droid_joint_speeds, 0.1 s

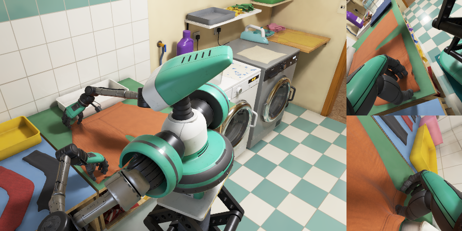R joints 85 3 -67 13 98 -52 -80, 746 -102 900, 34 -9 -94, 34 94 4, 35, tips 15 22 125, 21 72 126, 4 71 125, -12 73 121, -27 74 109. L joints 54 60 -57 118 98 -68 -52, 378 115 897, 3 -2 -100, 15 99 -2, 35, tips 15 -22 125, 21 -72 126, 4 -72 126, -13 -73 122, -28 -75 109. Torso joints 257. Base. Camera -334 727 1791, 41 -72 -55, -87 -49 0

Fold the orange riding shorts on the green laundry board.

[0.03, -0.11, 0.03, -0.22, 0.04, 0.00, -0.13, 0.64, 0.000, 0.000, 0.000, 0.000, 0.000, 0.000, 0.000, 0.000, 0.000, 0.000, 0.000, 0.000, 0.000, 0.000, 0.000, -0.03, -0.01, -0.02, -0.03, -0.02, 0.02, -0.04, 0.64, 0.000, 0.000, 0.000, 0.000, 0.000, 0.000, 0.000, 0.000, 0.000, 0.000, 0.000, 0.000, 0.000, 0.000, 0.000, -0.001, 0.000, 0.000, 0.00]
